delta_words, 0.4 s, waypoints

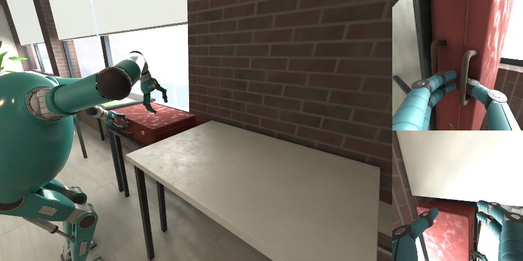R -183 243 920, 29 91 30, -62 42 -67, 70, tips 0 -44 146, 12 43 146, -12 43 147. L -479 446 1201, 54 60 59, 41 -80 44, 7, tips 0 14 146, 12 -10 146, -12 -10 146. Base. Camera 552, 0 38 92, 100 0 0

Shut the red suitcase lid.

R up 1 open 1i500500500m500500500 L right 1 up 1 away 2 close 4t500495499i500500500m500500500
